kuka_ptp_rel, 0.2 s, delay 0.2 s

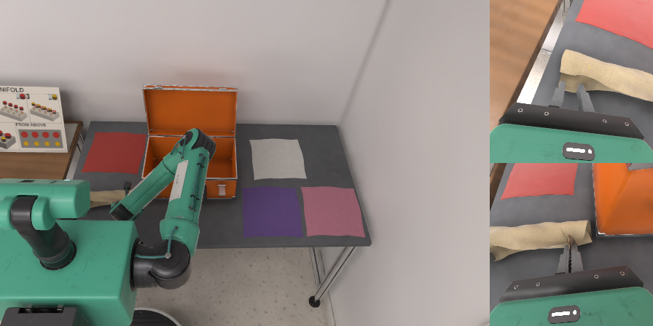R joints 96 9 -134 121 -153 72 -51, 500 -12 42, 67 12 -74, 17 -98 0, 2. L joints 80 42 -122 131 17 -84 117, 482 194 33, 65 11 -75, 16 -99 0, 24. Torso joints 709. Base. Camera -331 -364 1329, 64 -8 -77, -3 -100 8

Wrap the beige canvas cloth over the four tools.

R: GRIP(5.7)
L: PTP_REL {A1 0.84, A2 -0.20, A3 -0.75, A4 0.74, A5 0.28, A6 -0.39, A7 0.71}
